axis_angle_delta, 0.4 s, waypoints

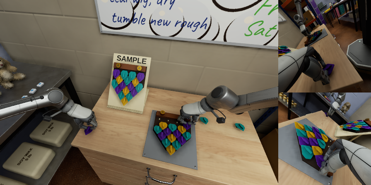R 556 -199 31, 3 -9 -100, 17 98 -8, 0, tips 18 40 122, 19 59 122, 7 49 68, -11 47 60. L 486 299 19, -5 -5 -100, -2 100 -5, 4, tips 17 -36 122, 18 -66 123, 7 -47 80, -11 -44 71. Base. Camera 135 9 636, 72 7 -69, 9 -100 0

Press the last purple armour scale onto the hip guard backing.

right position: 0.2 -0.1 -0.9; rotation: -0.80 0.57 -0.18 0.2; gripper: 0.0; thumb: 0.2 2.3 -1.0; index: 0.4 -1.9 -1.1; middle: 0.0 0.0 0.0; ring: 0.0 0.0 -0.1
left position: 0.1 0.0 -0.1; rotation: -0.16 0.98 0.14 0.1; gripper: 0.5; thumb: 0.0 0.0 0.1; index: 0.0 0.1 0.0; middle: 0.0 0.0 0.0; ring: -0.1 0.0 -0.1
base: 0.0 0.0 0.0
